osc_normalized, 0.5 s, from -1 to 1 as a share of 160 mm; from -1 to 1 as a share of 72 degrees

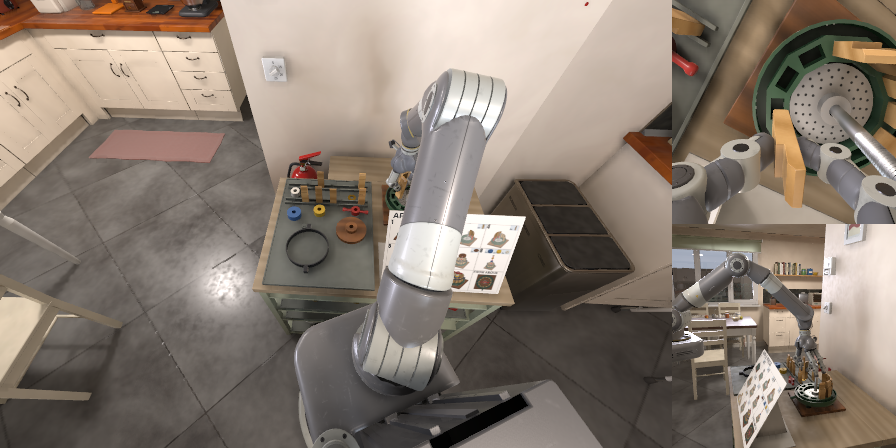R 588 -352 172, 1 -7 -100, 11 -99 7, 9, tips 0 -17 175, 30 95 176, 0 16 178, -30 95 176. Base. Camera 9 131 907, 55 -20 -81, -34 -94 0

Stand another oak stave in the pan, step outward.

[-0.003, -0.001, -0.143, -0.003, 0.005, 0.000, 1.00, 0.000, 0.000, 0.000, 0.000, 0.000, 0.000, 0.000, 0.000, 0.000, 0.000, 0.000, 0.000, 0.000, 0.000, 0.000]
